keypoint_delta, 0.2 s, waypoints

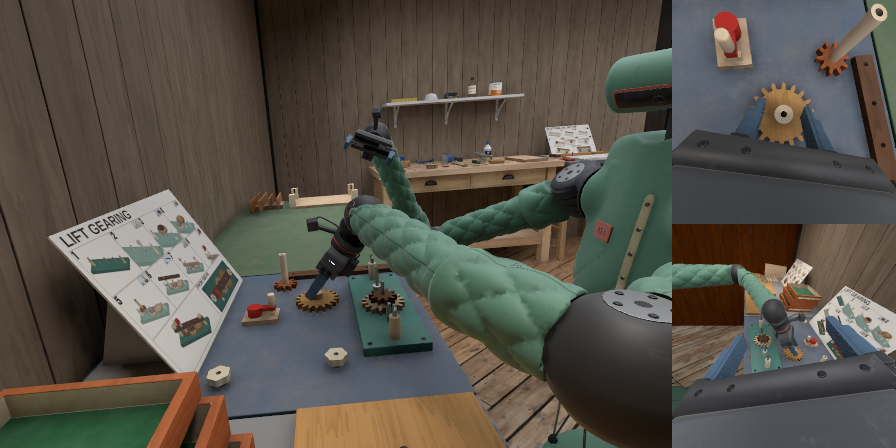R 81 64 976, -22 17 -96, -91 -39 14, 110. L -70 343 751, -57 80 17, 29 0 96, 50. Base. Camera 380, -2 25 97, 100 7 0

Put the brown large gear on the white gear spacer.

R501499500500500500500500500 L500504500 B500500500
